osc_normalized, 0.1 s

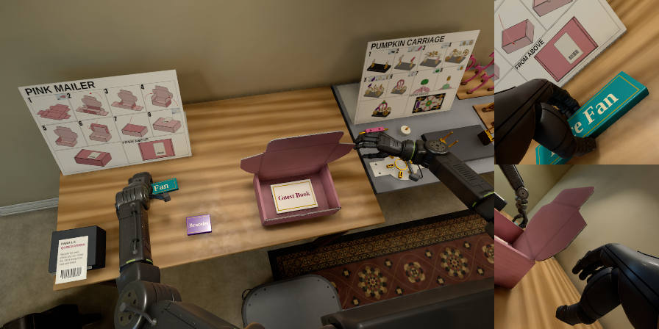R 529 -218 108, 31 58 -76, 36 67 65, 48, tips 13 9 105, 18 70 105, 3 70 105, -11 70 102, -23 71 92. L 557 472 12, 0 -1 -100, -100 -6 0, 34, tips 13 -14 105, 17 -60 106, 3 -60 105, -11 -60 102, -23 -57 92. Base. Camera 176 286 925, 41 -14 -90, -20 -98 6

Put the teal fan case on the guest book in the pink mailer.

[0.000, 0.000, 0.000, 0.000, 0.000, 0.000, -0.19, 0.000, 0.000, 0.000, 0.000, 0.000, 0.000, 0.000, 0.000, 0.000, 0.000, 0.000, 0.000, 0.000, 0.000, 0.000, 0.000, 0.000, 0.000, 0.000, 0.000, 0.000, 0.53, 0.000, 0.000, 0.000, 0.000, 0.000, 0.000, 0.000, 0.000, 0.000, 0.000, 0.000, 0.000, 0.000, 0.000, 0.000, 0.000, 0.000, 0.000]
